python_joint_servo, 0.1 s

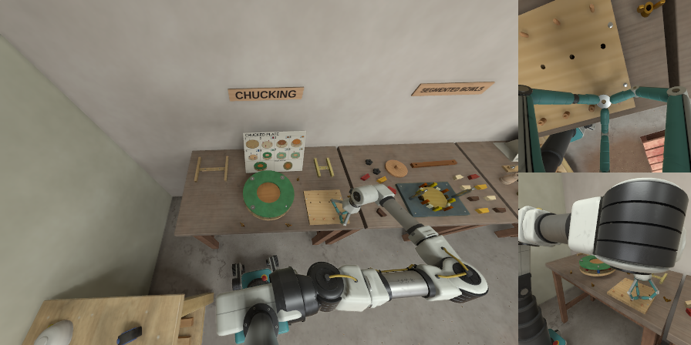R joints 73 103 -87 106 -90 73 -32, 323 -538 6, 0 0 -100, -82 -57 0, 19, tips 0 -16 166, 14 8 167, -13 8 167. Torso joints 332. Base. Head -10 58. Camera 84 -24 1008, 52 -9 -85, -17 -98 -1
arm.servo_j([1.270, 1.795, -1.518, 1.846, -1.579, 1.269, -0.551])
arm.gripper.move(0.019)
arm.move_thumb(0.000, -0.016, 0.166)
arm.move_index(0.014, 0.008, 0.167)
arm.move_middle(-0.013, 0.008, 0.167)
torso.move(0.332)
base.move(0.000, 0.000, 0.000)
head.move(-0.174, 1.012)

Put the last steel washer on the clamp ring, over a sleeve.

arm.servo_j([1.288, 1.736, -1.429, 1.975, -1.599, 1.377, -0.361])
arm.gripper.move(0.004)
arm.move_thumb(0.000, -0.011, 0.163)
arm.move_index(0.007, 0.004, 0.163)
arm.move_middle(-0.006, 0.004, 0.163)
head.move(-0.173, 1.012)
